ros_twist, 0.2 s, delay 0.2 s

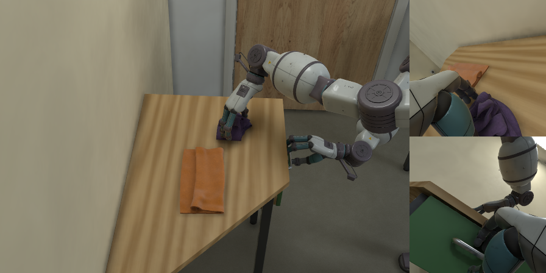R 697 -108 690, 88 -1 -47, 47 -1 88, 40, tips 21 28 153, 30 88 155, 6 88 154. L 898 -138 814, 2 2 -100, -54 -84 -3, 107, tips 21 6 154, 30 -120 155, 6 -121 154. Base. Camera 946 1125 2010, 3 -71 -71, -100 -5 0

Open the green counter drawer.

right_twist: {linear: {x: 0.000, y: 0.000, z: 0.000}, angular: {x: 0.00, y: 0.00, z: 0.00}}
right_gripper: {position: 0.044}
right_thumb: {thumb_x: 0.000, thumb_y: 0.000, thumb_z: 0.000}
right_index: {index_x: 0.000, index_y: 0.000, index_z: 0.000}
right_middle: {middle_x: 0.000, middle_y: 0.000, middle_z: 0.000}
left_twist: {linear: {x: 0.007, y: 0.008, z: 0.001}, angular: {x: 0.00, y: 0.00, z: 0.00}}
left_gripper: {position: 0.077}
left_thumb: {thumb_x: 0.000, thumb_y: -0.031, thumb_z: 0.002}
left_index: {index_x: 0.000, index_y: 0.017, index_z: 0.000}
left_middle: {middle_x: 0.000, middle_y: 0.019, middle_z: 0.000}
cmd_vel: {linear: {x: 0.000, y: 0.000}, angular: {z: 0.00}}
